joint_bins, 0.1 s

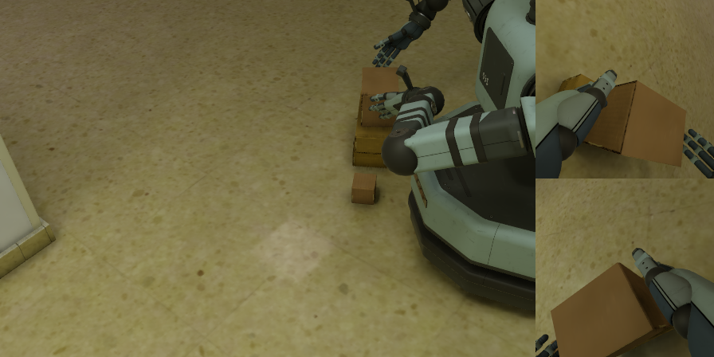R joints 150 62 -87 108 -75 -22 18, 223 -460 265, 43 84 -32, 52 -52 -68, 21, tips 47 87 63, 20 116 86, 2 126 89, -14 118 87. L joints 69 -12 69 101 8 45 37, 247 -320 261, -20 -98 -5, -64 10 76, 19, tips 46 -87 62, 23 -120 82, 4 -117 97, -14 -122 82. Torso joints 91. Camera 587 1029 1176, 1 -75 -66, -99 6 -8

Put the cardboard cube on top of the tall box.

133 112 126 137 129 126 125 76 128 128 128 128 128 128 129 128 127 128 128 128 133 137 132 138 134 128 131 74 128 128 128 128 128 128 128 126 126 128 128 128 127
